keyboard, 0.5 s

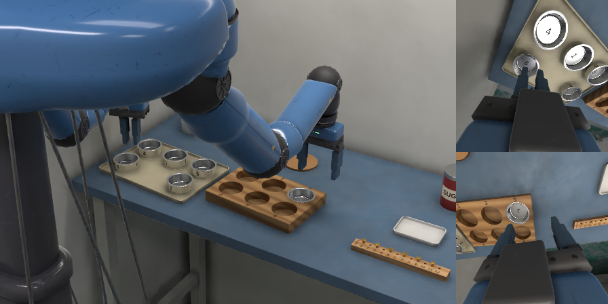R 216 906 1565, 0 100 1, 85 0 -53, 77. L -256 941 1785, 0 100 0, 98 0 -21, 19. Camera 1027, 0 48 88, 100 0 0

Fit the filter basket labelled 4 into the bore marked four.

R> d5 r8 s3 z17 L> d8 f25 w53 q16
